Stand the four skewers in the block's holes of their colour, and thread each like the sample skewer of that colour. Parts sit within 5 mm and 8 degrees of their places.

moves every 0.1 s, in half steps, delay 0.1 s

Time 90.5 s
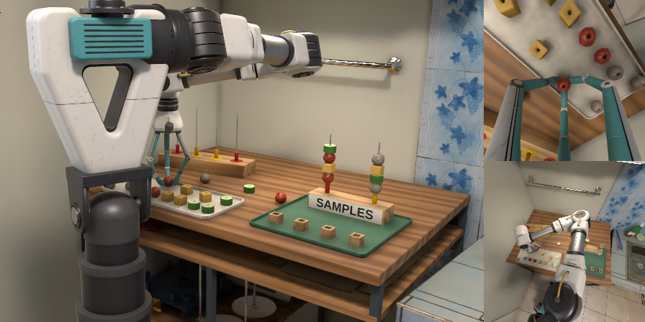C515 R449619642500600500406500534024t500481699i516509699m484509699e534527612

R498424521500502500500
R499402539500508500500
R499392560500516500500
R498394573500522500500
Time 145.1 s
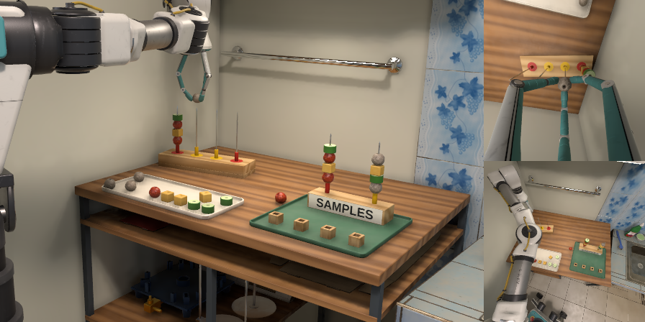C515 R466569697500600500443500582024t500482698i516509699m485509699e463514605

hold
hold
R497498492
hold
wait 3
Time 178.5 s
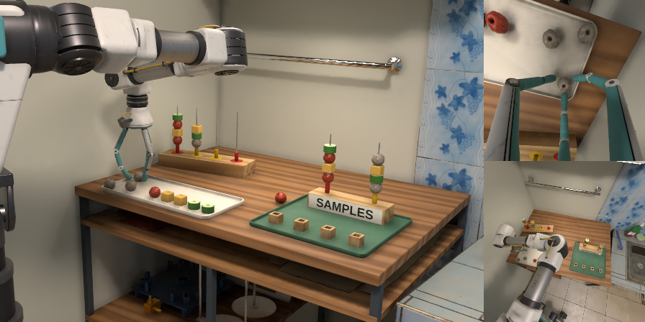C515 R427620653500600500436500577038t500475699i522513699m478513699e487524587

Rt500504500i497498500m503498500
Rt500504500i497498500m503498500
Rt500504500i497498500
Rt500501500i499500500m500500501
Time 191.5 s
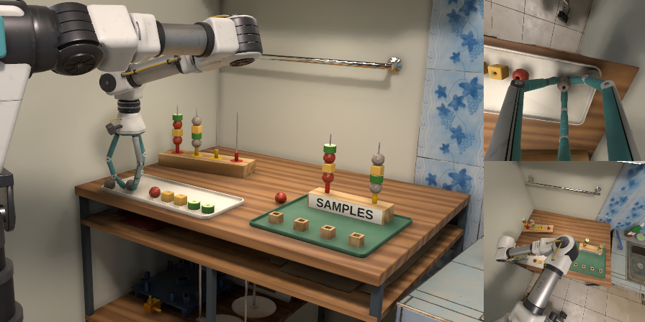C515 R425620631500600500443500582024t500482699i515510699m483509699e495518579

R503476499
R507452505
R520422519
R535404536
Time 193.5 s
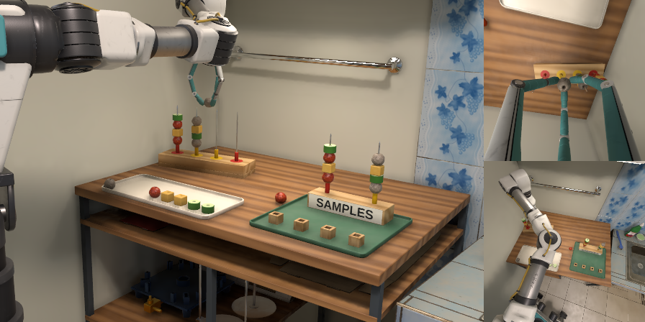C515 R478569687498600499443500582024t500482699i516509699m484509699e477519597

R521492517t500507498i491494497m508495497
R510494506t500506498i492494497m506496498
R504496500i493495497m505496498
Rt500505499i494495498
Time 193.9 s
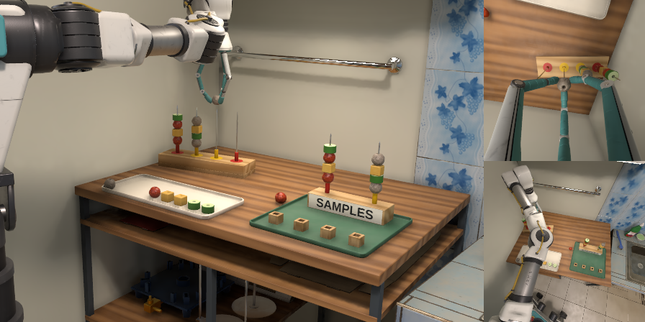C515 R481569690499600500443500582024t500481699i516509699m484509699e472518600

Rt500506498i493495498m506496498
Rt500508498i491494497m508495497
hold
Ri491493497
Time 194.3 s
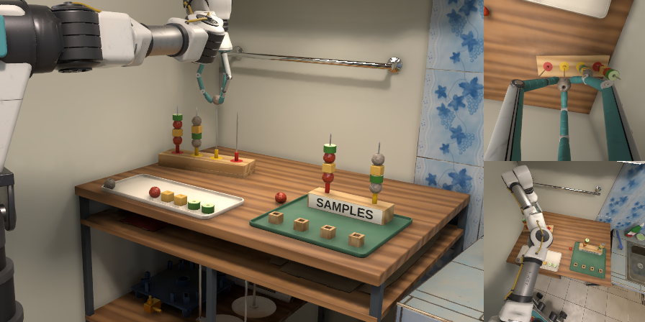C515 R481569690500600500443500582024t500481699i516509699m484509699e472518600

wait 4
R497496492
hold
Rt500507498i492494497m506495498
R499498493
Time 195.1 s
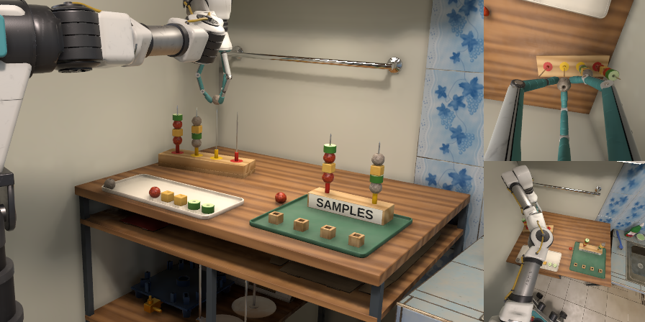C515 R481569690500600500443500582024t500481699i516509699m484509699e473518599

hold
hold
R499504493
R498510495i491494497m508495498
R500516496
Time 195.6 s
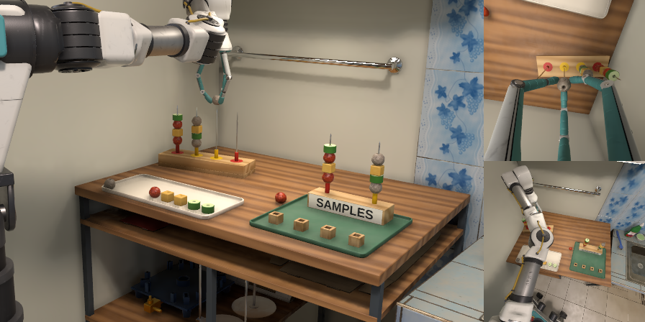C515 R481570690500600500443500582024t500481699i516509699m483509699e473519599

R500518496
R499522493
R499528493i493494497m507495497
R499546493t500506499i493494498m506495498
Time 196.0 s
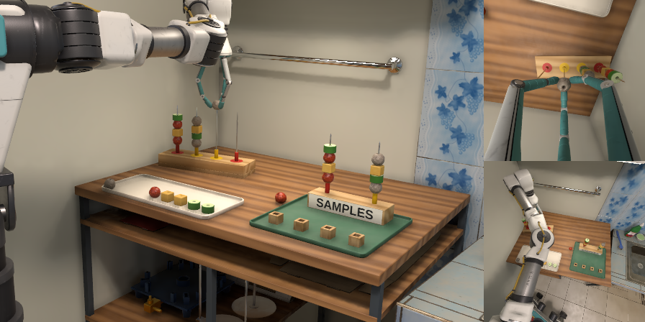C515 R481574690500600500443500582024t500481699i516509699m484509699e474520598

R498568495m506496498
R498588495
R500600496t500506498i494495498m505497498
R500602496t500504499i496496499m503498499
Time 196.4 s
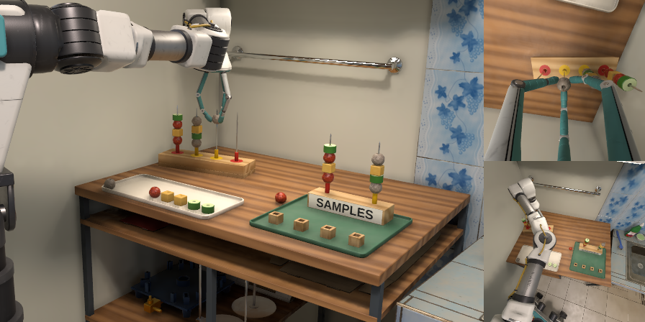C515 R481586690500600500442500582024t500481700i516509699m484509699e475523597

R500596496t500503499i497497499m502498499e490526504
R498574495i498498499
R498550495t500502499i498498499m501499499
R498524495t500501500i499499500m501500500
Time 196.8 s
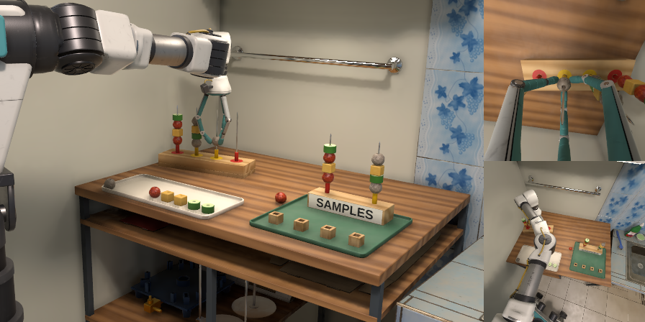C515 R481603690500600500443500582026t500480699i517509700m483509699e476527596

Rt500499500i501500500m500501500
Rt500499500m499501500
Rt500498500i502501500m498501500
Rt500498500i502501500m497501500
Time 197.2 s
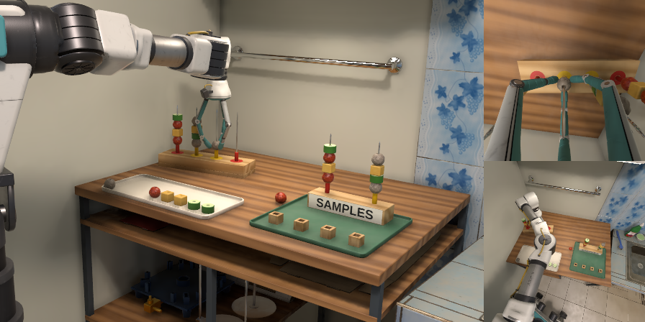C515 R481604690500600500443500582029t500479700i518510700m482510699e476528596

Rt500495500i506503500m495502500
Rt500495500i505503500m496502500
Rt500496500
Rm499501501
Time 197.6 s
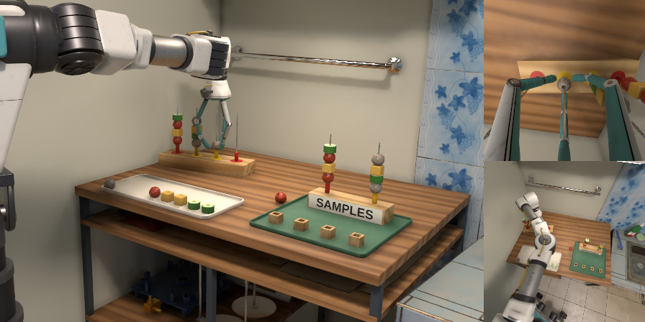C515 R481604690500600500443500582041t500473700i524513700m477513699e476528596

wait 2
R500474496
R498448495
R498408495m500501500
R498382495
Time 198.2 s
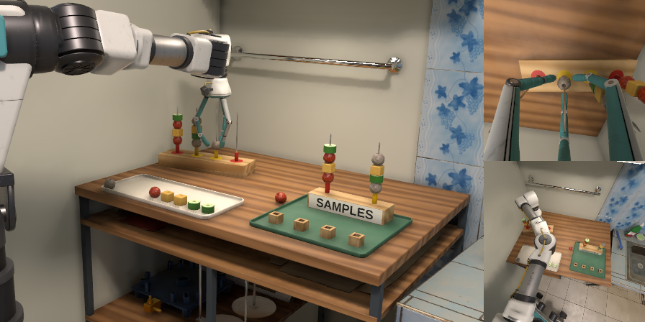C515 R481601690500600500443500582041t500473700i524513700m477513700e476527596

R500374494
R501384492i501501500m499500500
R508414480
R518444462
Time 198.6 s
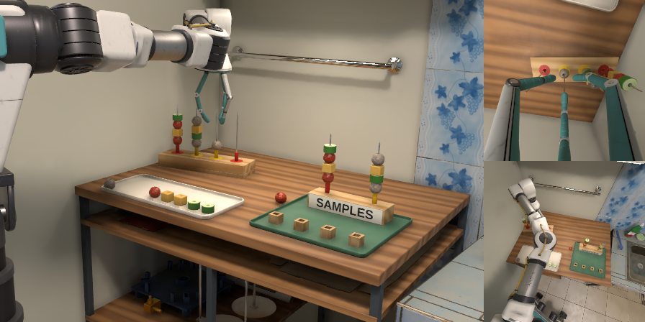C515 R481580690500600500443500582042t500473700i524514700m476514700e476521597

R535476428
R542498399500496500500
R542514374500488500500
R530524365500480500500e604436375
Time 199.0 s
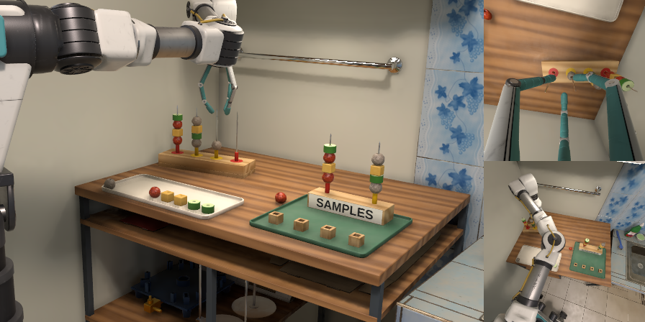C515 R487576678501600500442500581043t500473700i525514700m476514700e492516582

R514534363499472502500
R501542362498464504500
R490546364497460503500
R481548364497456503500
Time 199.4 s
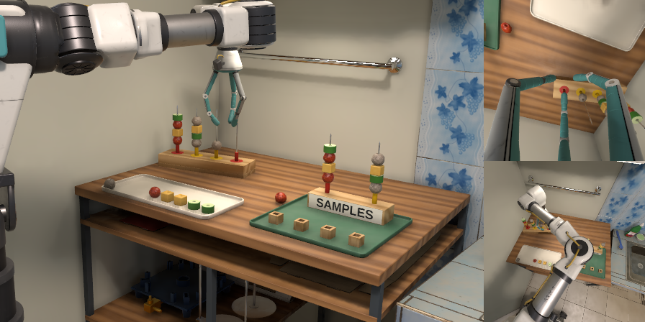C515 R489582655501600501428500570043t500473700i525514700m476514700e505504560

R470548368499454502500
R465550371499454502500e525466415
R457550374499454502500e519474423
R452552376497456501500e513476432
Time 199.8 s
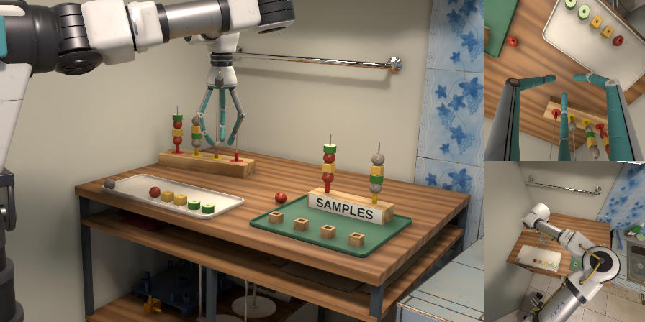C515 R484591633501600501412500548043t500473700i525514700m476514700e510496544

R449552379497458501500e510480439
R449552379499462502500
R451552384499470502500
R457550391499476502500
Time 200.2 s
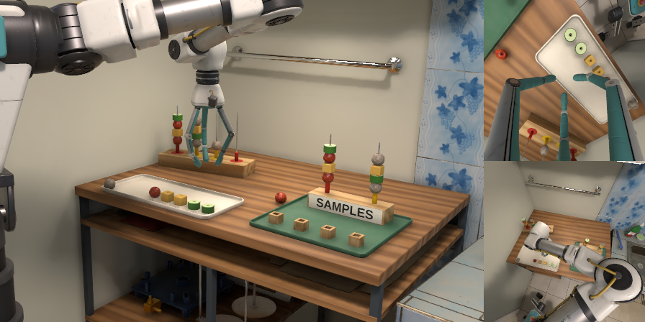C515 R476600613501600501403500525043t500473700i525514700m476514700e511492533

R468540415
R482528440
R492516468
R496508483
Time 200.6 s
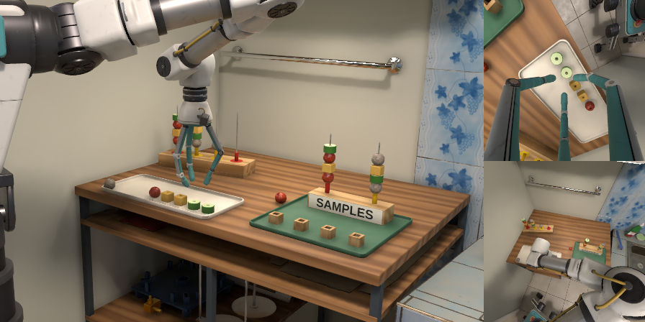C515 R471607599500600500402500517043t500473700i525514700m476514700e511489529

hold
hold
hold
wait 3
R499498502
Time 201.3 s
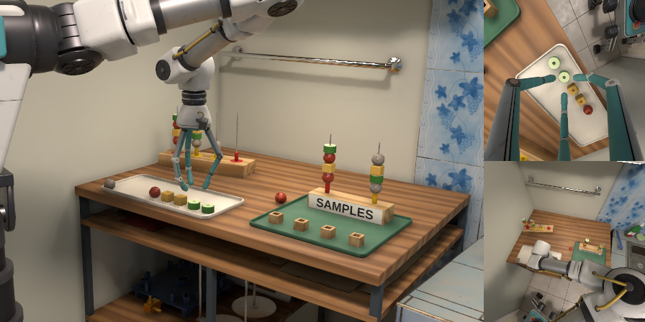C515 R470608598500600500402500518043t500473700i525514700m476514700e511489529

hold
R499498502
hold
hold
R498514499
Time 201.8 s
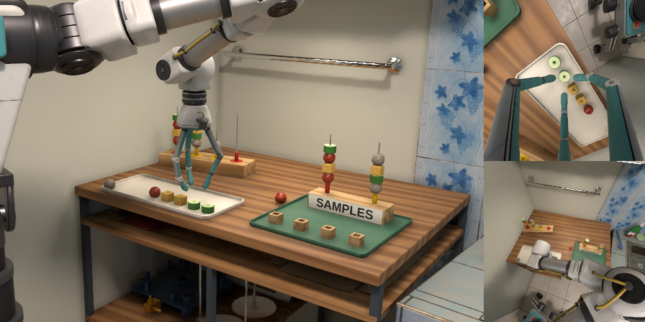C515 R471608598500600500402500518043t500473700i525514700m476514700e511489529

R497530497e501516518
R497546497e502522527
R499552497e501522529
R499548497e498520532
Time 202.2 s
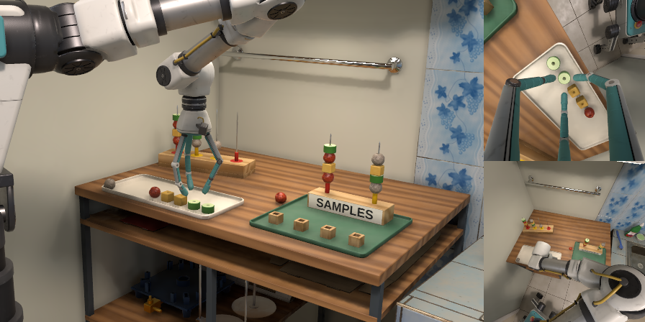C515 R470614598500600500402500518043t500473700i525514700m476514700e512492532

R499540497e497516527
R496524498e499510517
Re501506509
R499500497
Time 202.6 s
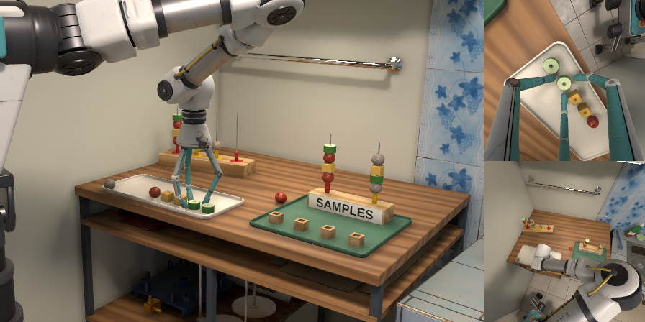C515 R470620598500600500402500518043t500473700i525514700m476514700e511493535

Rt500503500i496498500m503498500
Rt500505500i495497500m505497500
Rt500505500i495497500m505497500
Rt500505500i495497500m505498500
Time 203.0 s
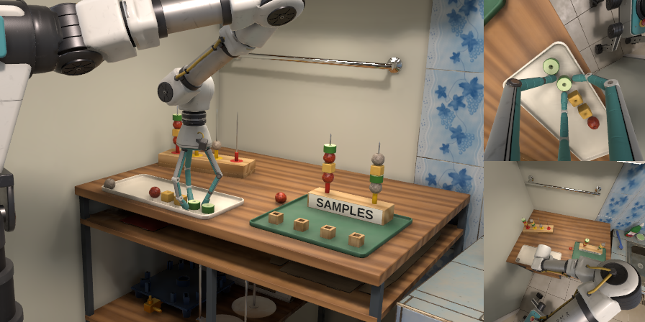C515 R470620598500600500402500518034t500477700i521512700m479512700e511493535

Rt500505499i493496498m506497498
Rt500509497i488493496m511494496
Rt500509497i488493496m512493496
Ri490494497m510494497
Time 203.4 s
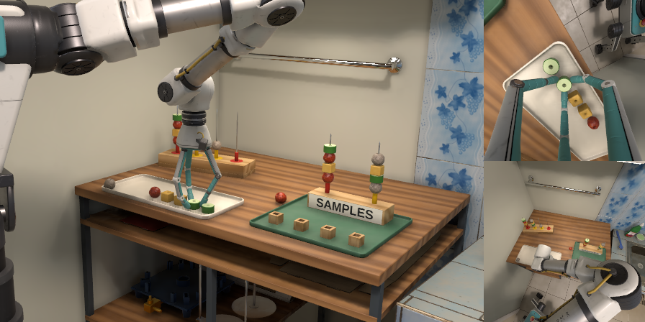C515 R470620598500600500402500518026t500480699i517510699m484510699e511493535

Rt500507498i491494497m508495497
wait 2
R499478502
R500454511
R502424531
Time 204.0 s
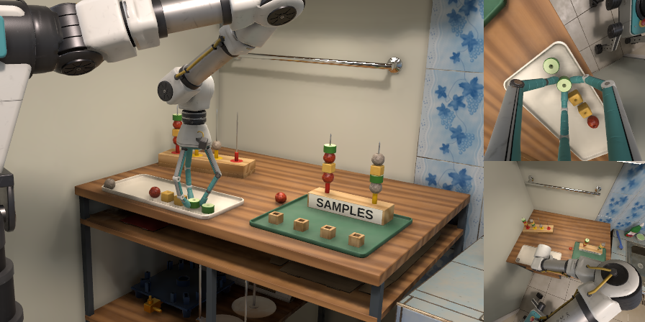C515 R470618599500600500402500518026t500481699i517510699m484510699e511492534

R504406552500504500500e500498494
R506400574500510500500e500510511
R507402587500518500500e499518528
R509410597500524500500e495520548
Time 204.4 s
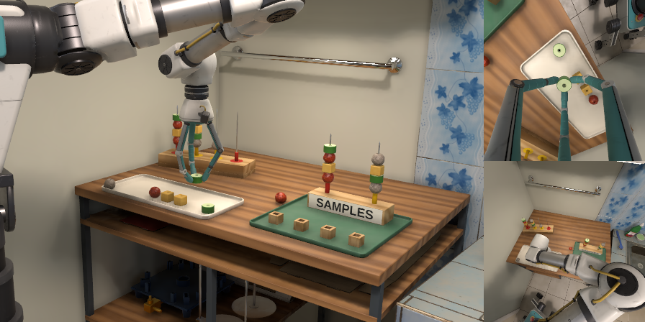C515 R472604608500600501402500521026t500481699i517510699m484510699e511492533

R509416603500530500500e493528562
R509422608500534500500
R509426612500536500500
R511432615500538500500
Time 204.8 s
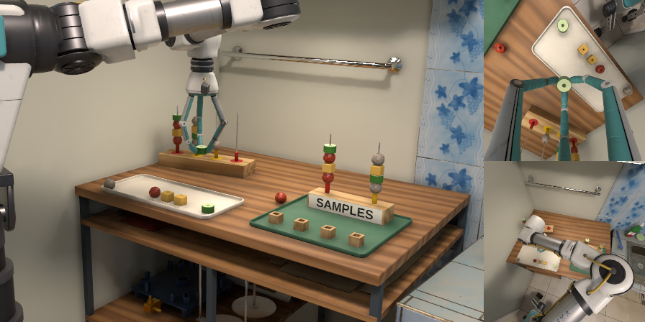C515 R474588629500600500409500541026t500481699i517510699m484510699e510497545

R510436617501538498500
R510442617501540498500
R511444619501538498500
R512450622501538498500
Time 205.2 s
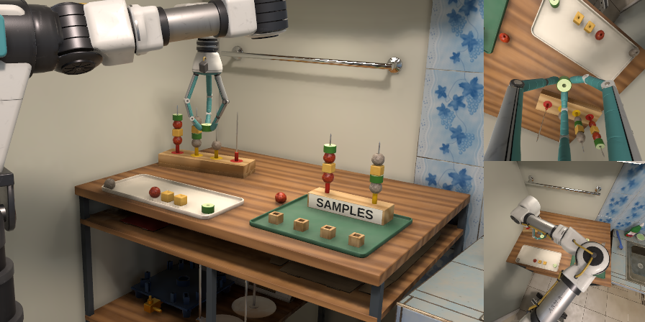C515 R476578649500600500420500560026t500481699i517510699m484510699e505503561

R511454624501536498500t500508498i490492496m509493497
R513460625503534499500t500509498i488491496m511492497
R513466625503532499500t500510497i487491495m512492496
R513474620503528499500t500511497
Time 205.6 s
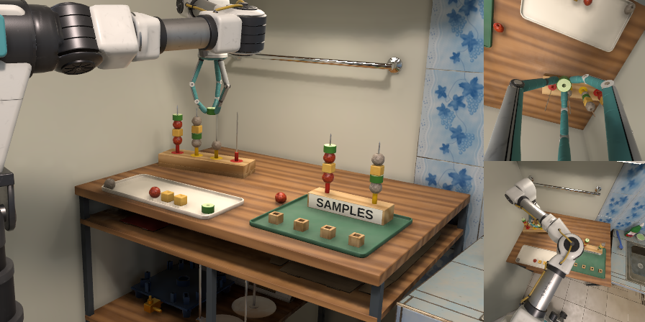C515 R479571672499600500435500576025t500480699i516509699m484509699e493514581

R509484612501522498500t500510497i488492496m511493496
R506492585t500509497i489492496m510493496
R504496554502506496500t500509498i490492496m509493497
R504494526
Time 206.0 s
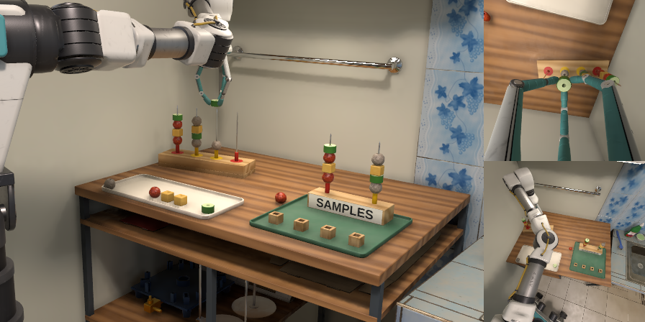C515 R480570688498600499443500582025t500480699i516509699m484509699e474520599

R504494510t500508498i491493497m508494497
Rt500506498i493495497m506496498
Ri494495498
Rm505496498
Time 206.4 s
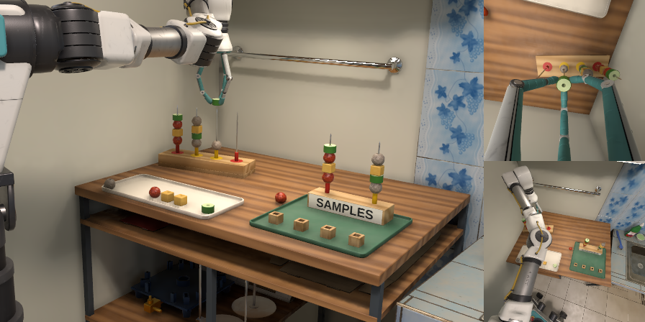C515 R481570691500600500443500582026t500480699i517509699m484509699e471520601

Rt500507498i493494497m507495498
Rt500508498i492494497
hold
Rm508495497
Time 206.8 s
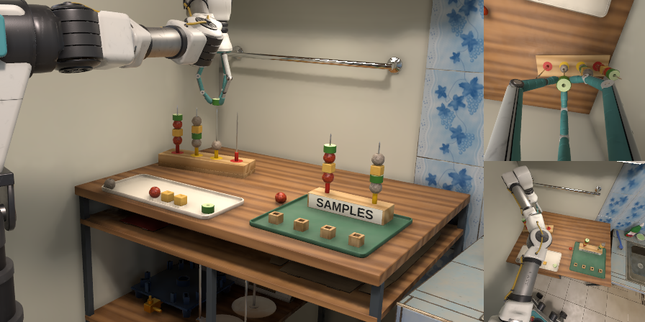C515 R481570691500600500443500582026t500480699i517509699m484509699e471520600

hold
R498502495
R496510494
R496516494
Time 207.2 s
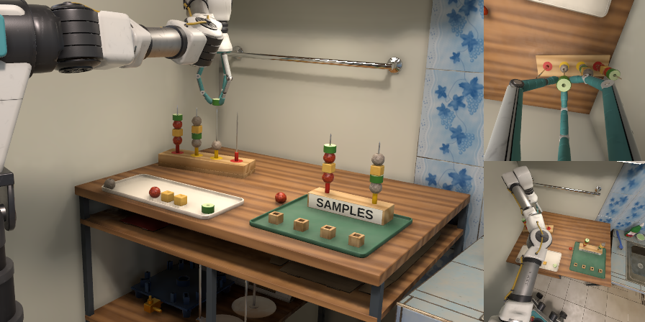C515 R481570691500600500443500582026t500480699i517509699m484509699e471520600

R499520493
R499524493
R498532495
R498554495
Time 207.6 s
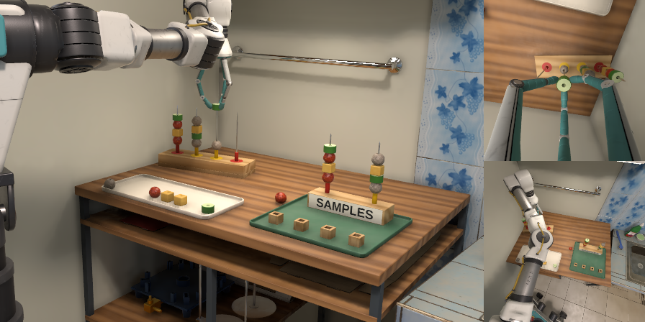C515 R481575691500600500443500582026t500480699i517509699m484509699e473522599

R498576495
R499594493m507494498e504528495
R498598495e501524498
R500580496e494524500
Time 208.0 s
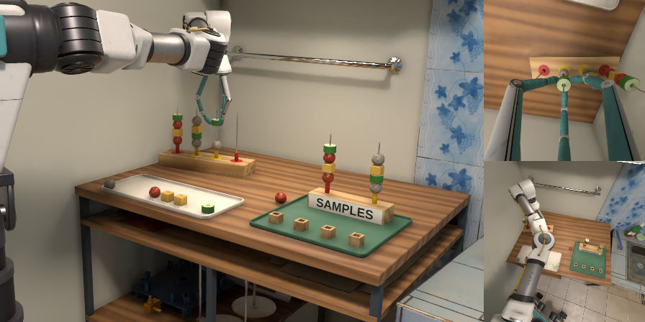C515 R481590691500600500443500582026t500480699i517509699m484509699e475526598

R500556496t500507498i493495498m506495498e490518504
R498528495t500502499i498498499m502498499
R499510493t500499500i501500500m499500500
Rt500499500i501501500m499501500
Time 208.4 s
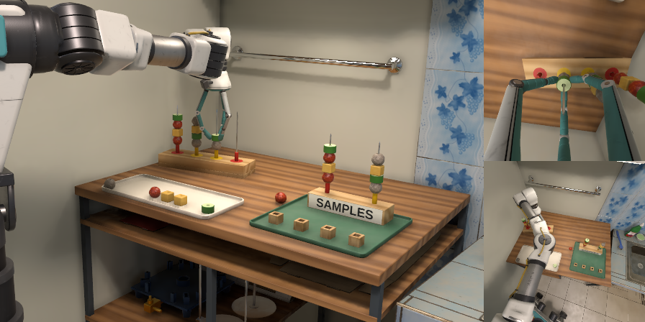C515 R481598691500600500443500582027t500479699i517509699m483509699e475528597

Rt500498500i502501500m498501500
Rt500498500i502501500m498501500
Rt500495500i505503500m495503500
Rm495503500
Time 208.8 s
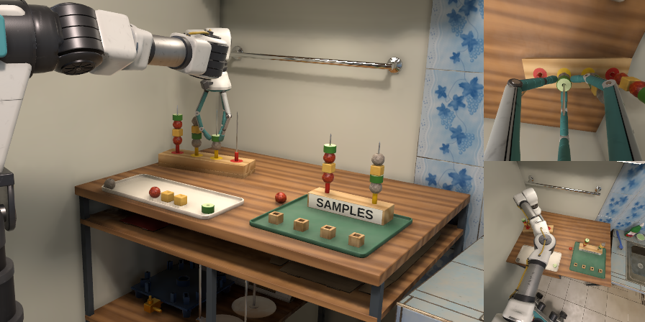C515 R481598691500600500443500582034t500476699i520511699m480511699e475528597

hold
hold
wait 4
R499494491
hold
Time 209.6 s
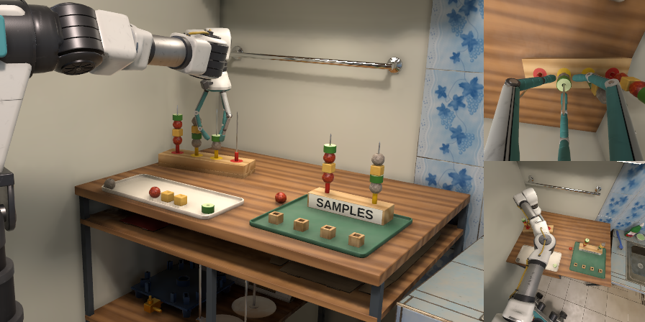C515 R481598691500600500443500582041t500473699i523513699m476513700e475528597

hold
hold
hold
R498476495
R498452495
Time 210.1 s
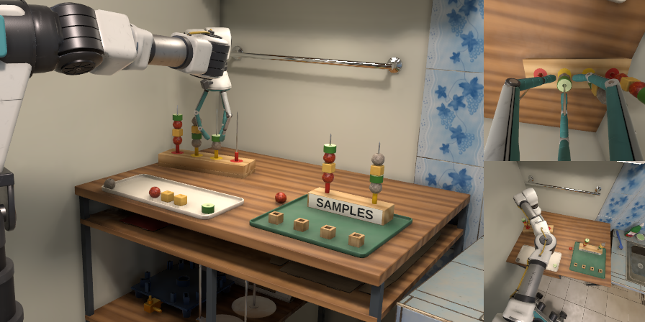C515 R481598690500600500443500582041t500473699i523513699m476513700e476527596

R498414495
R499390493t500499500m501500500
R497378486t500504499i494497498m506497498
R494388474t500501500i499500500m501500500
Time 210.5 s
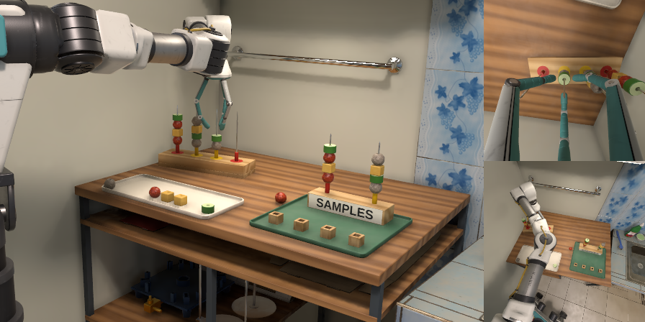C515 R481584690500600500443500582041t500473699i523513699m477513699e475523597

R490412452t500503500i496498499m504498499
R486440429500504500500t500499501i503502501m497502501
R481472410500518500500t500499501
R479494400500532500500
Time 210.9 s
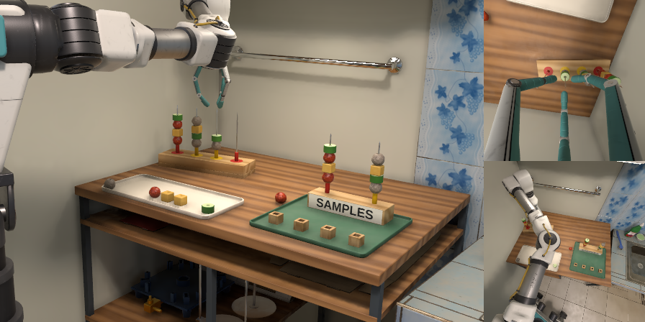C515 R479570682500600501444500583036t500475699i521512699m479512699e485519589

R478512402499542502500
R479520409499546502500
R482526419498546504500
R483528426498546504500e537472448
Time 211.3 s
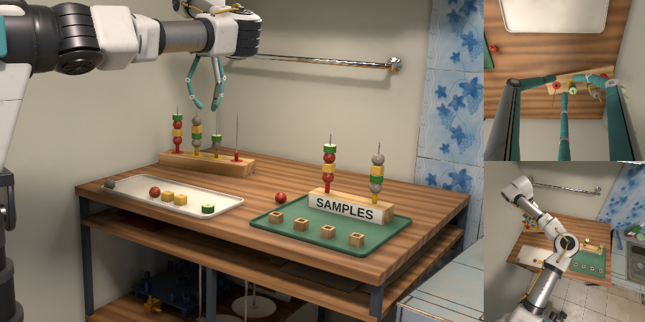C515 R476572667501600501465499594040t500474700i523513699m477513699e498510575

R485528433498546504500e528472453
R485526437499546502500e524476458
R487526438499546502500e521474461
R486526440499546502500
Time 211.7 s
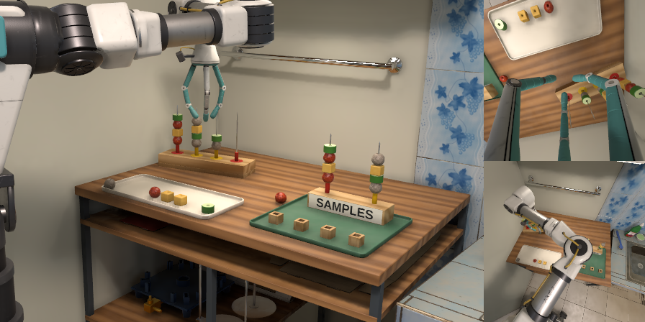C515 R473576657501600500488500599040t500474700i523513699m477513699e502506568

R488526441499546502500
R487528443499546502500
R488526445499544502500
R488528445500544500500
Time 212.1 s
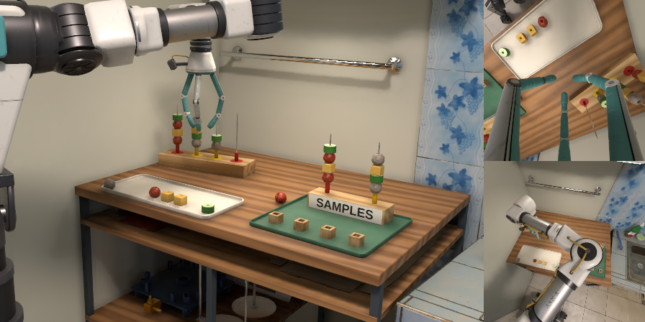C515 R471582646500600500519500598040t500474700i523513699m477513699e506501559

R488528445500546500500
R488528445500546500500
R488528445499546502500
R488530445499546502500
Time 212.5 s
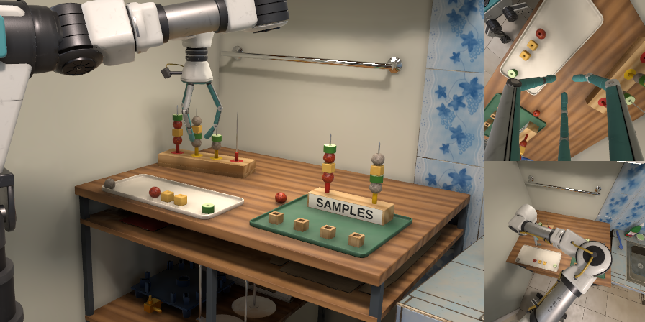C515 R469587637501600500545500589040t500474700i523513699m477513699e507497553

R487532443499546502500
R487532443500546500500
R487534438500544500500e507488473
R486534436500544500500
